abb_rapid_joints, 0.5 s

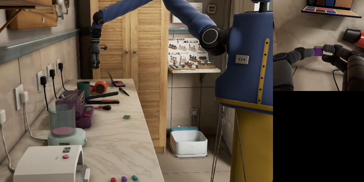R joints 26 130 -70 86 -49 36 16, 179 -1070 121, 6 -4 -100, 61 80 0, 20, tips 0 -23 159, 15 20 160, -15 20 160. Torso joints 591. Base. Camera 1595 424 441, -76 -60 -23, -62 79 0
MoveAbsJ [25.9,129.6,-70.4,85.7,-49.0,36.2,16.4], vmax, fine, tool0;
g_MoveTo 20.3;
Set_thumb [0.0,-22.5,159.1];
Set_index [15.2,20.3,160.1];
Set_middle [-15.2,20.2,160.0];
Set_torso [590.8];
Set_base [0.0,0.0,0.0];

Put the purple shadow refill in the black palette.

MoveAbsJ [34.4,137.7,-81.2,94.7,-46.3,35.1,14.0], vmax, fine, tool0;
g_MoveTo 5.3;
Set_thumb [0.0,-16.7,156.6];
Set_index [15.2,15.3,157.9];
Set_middle [-15.2,16.2,158.5];
